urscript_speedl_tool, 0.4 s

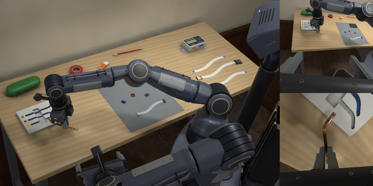R -159 1200 1021, 15 99 4, 16 -7 98, 6. L -9 939 668, -18 55 81, 94 -15 30, 110. Camera 1250, 8 69 72, 99 -12 0

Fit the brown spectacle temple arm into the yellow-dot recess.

speedl(in_tool([0.030, 0.010, -0.017, 0.08, 0.10, 0.70]), a=5) # right
rq_move(255) # right
speedl(in_tool([0.000, 0.000, 0.000, 0.00, 0.00, 0.00]), a=5) # left
rq_move(0) # left
